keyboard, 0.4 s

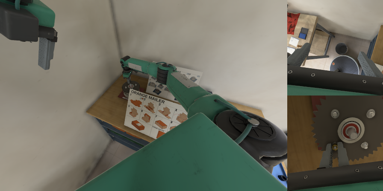R -135 599 696, 1 100 1, -22 1 -97, 12. L -248 96 152, -56 80 -21, 25 40 88, 110. Base. Head -30 49. Camera 714, 0 75 66, 100 0 0

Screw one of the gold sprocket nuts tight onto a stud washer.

R> z15
